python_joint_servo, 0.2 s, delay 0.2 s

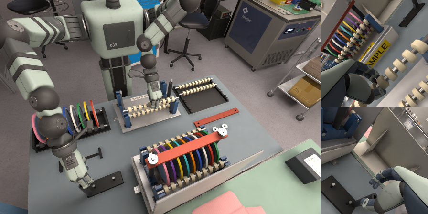R joints 121 33 34 75 26 -10 -39, 661 -278 143, 2 9 -100, 100 4 2, 33, tips 13 16 105, 19 62 105, 6 62 105, -8 34 55. L joints 129 7 54 125 58 18 22, 446 44 124, 0 0 -100, -100 1 0, 14, tips 12 -25 104, 20 -51 105, 6 -52 105, -8 -35 48. Torso joints 767. Base. Camera 900 -179 734, -54 32 -77, 41 91 9
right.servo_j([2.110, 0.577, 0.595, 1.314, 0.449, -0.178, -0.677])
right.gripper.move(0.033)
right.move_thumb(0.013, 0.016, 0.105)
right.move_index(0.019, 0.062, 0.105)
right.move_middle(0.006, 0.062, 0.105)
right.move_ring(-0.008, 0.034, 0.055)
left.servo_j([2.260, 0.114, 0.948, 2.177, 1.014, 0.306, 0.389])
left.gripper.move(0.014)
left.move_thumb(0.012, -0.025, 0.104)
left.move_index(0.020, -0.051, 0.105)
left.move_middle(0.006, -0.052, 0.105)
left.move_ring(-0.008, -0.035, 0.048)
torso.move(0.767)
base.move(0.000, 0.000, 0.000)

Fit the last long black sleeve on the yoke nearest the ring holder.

right.servo_j([2.032, 0.563, 0.579, 1.160, 0.416, -0.233, -0.679])
right.move_ring(-0.008, 0.034, 0.056)
left.servo_j([2.263, 0.117, 0.948, 2.180, 1.014, 0.306, 0.389])
left.gripper.move(0.000)
left.move_thumb(0.015, -0.045, 0.097)
left.move_index(0.019, -0.043, 0.102)
left.move_middle(0.005, -0.042, 0.101)
